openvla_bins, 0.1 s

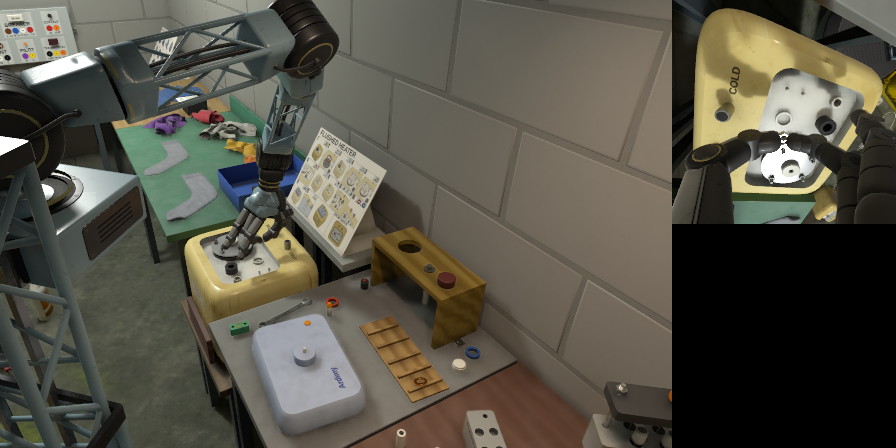R -219 49 1459, -18 86 47, -70 23 -67, 5, tips 0 -16 158, 30 95 176, 0 13 160, -30 106 172. Camera 878, 0 -85 -52

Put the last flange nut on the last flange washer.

116 126 136 128 119 123 0 128 128 128 128 128 128 128 128 128 128 128 128
